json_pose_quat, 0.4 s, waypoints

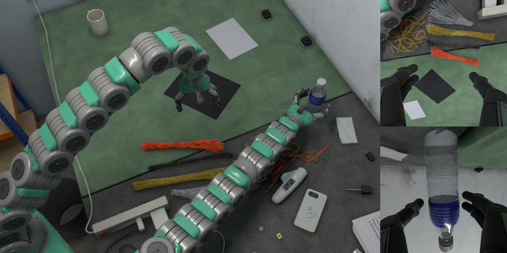R 1129 -137 852, 98 7 -19, -7 100 0, 74, tips 0 -48 145, 12 44 146, -12 44 146. L 738 73 1036, 0 0 -100, -83 56 0, 100, tips 0 59 147, 12 -58 147, -12 -57 147. Camera 233 -552 2180, 32 43 -85, 71 -70 -9
{"right": {"position": [1.129, -0.137, 0.852], "rotation": [0.636, -0.027, 0.771, 0.023], "gripper": 0.074, "thumb": [0.000, -0.048, 0.145], "index": [0.012, 0.044, 0.146], "middle": [-0.012, 0.044, 0.146]}, "left": {"position": [0.738, 0.073, 1.036], "rotation": [0.001, 0.467, -0.884, 0.000], "gripper": 0.100, "thumb": [0.000, 0.059, 0.147], "index": [0.012, -0.058, 0.147], "middle": [-0.012, -0.057, 0.147]}}

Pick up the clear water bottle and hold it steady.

{"right": {"position": [1.128, -0.137, 0.851], "gripper": 0.058, "thumb": [0.000, -0.039, 0.145], "index": [0.012, 0.035, 0.146], "middle": [-0.012, 0.035, 0.146]}, "left": {"rotation": [0.001, 0.469, -0.883, 0.000], "gripper": 0.105, "thumb": [0.000, 0.063, 0.146], "index": [0.012, -0.061, 0.147], "middle": [-0.012, -0.060, 0.146]}}
